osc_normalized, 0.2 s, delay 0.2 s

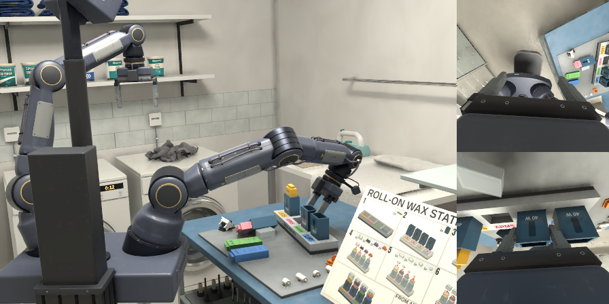R 276 -614 91, -18 56 -81, -96 -29 1, 67. L 374 -56 457, 0 0 -100, 0 -100 0, 110. Base. Camera -1294 -471 622, 98 7 -20, 6 -100 -4

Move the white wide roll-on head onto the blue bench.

[-0.006, 0.009, 0.184, -0.221, -0.073, 0.002, -0.21, 0.000, 0.000, 0.000, 0.000, 0.000, 0.000, -1.00, 0.000, 0.000, 0.000]
